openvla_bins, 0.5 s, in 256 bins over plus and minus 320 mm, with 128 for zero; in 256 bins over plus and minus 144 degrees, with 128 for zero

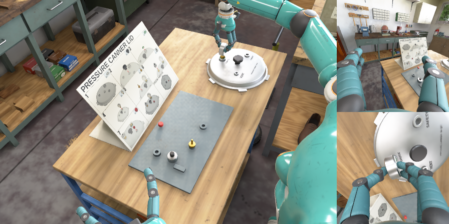R 239 -289 1234, 8 66 75, 68 51 -52, 20, tips 0 -18 146, 12 16 146, -12 23 147. L -101 166 568, -55 -54 63, 82 -47 31, 126, tips 0 75 145, 12 -74 147, -12 -74 147. Base. Camera 1709, -7 -66 -75

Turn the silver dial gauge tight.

123 123 108 133 119 123 87 128 123 128 128 133 128 128 131 128 128 128 128 128 128 128 255 128 128 128 128 128 128 128 128 128 128 128 128
